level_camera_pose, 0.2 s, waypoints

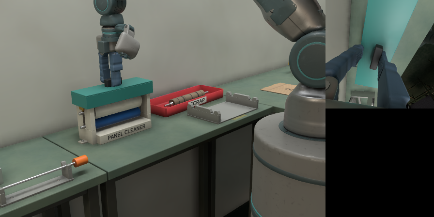R -161 282 1211, 0 100 0, 68 0 -74, 42. Base. Camera 454, -1 30 96, 100 3 0
R460570553500600500568500426042 B500500500

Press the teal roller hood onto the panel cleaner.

R460568552
